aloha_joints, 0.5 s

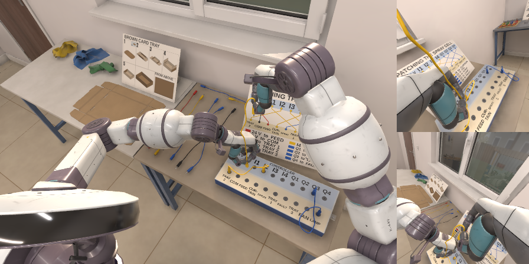R joints 103 37 -36 112 81 -99 40, 656 -82 513, -13 21 -97, 87 50 -1, 0, tips 24 45 134, 28 65 136, 9 56 78. L joints 89 36 -66 117 54 -70 49, 654 -56 190, -12 -21 -97, -87 50 0, 0, tips 24 -45 134, 28 -65 136, 9 -54 88. Torso joints 422. Base. Camera 165 -299 1084, 46 43 -78, 54 -83 -14
[1.557, 0.632, -1.153, 2.045, 0.944, -1.218, 0.855, 0.00, 0.024, -0.045, 0.134, 0.028, -0.065, 0.136, 0.009, -0.054, 0.088, 1.801, 0.651, -0.632, 1.963, 1.412, -1.721, 0.692, 0.00, 0.024, 0.045, 0.134, 0.028, 0.065, 0.136, 0.009, 0.056, 0.078, 0.422, 0.000, 0.000, 0.000]

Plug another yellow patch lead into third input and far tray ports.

[1.558, 0.629, -1.154, 2.043, 0.944, -1.219, 0.855, 0.00, 0.025, -0.052, 0.131, 0.028, -0.060, 0.133, 0.009, -0.054, 0.080, 1.720, 0.756, -0.573, 1.963, 1.447, -1.691, 0.585, 0.00, 0.025, 0.049, 0.132, 0.029, 0.061, 0.134, 0.009, 0.056, 0.078, 0.422, 0.000, 0.000, 0.000]
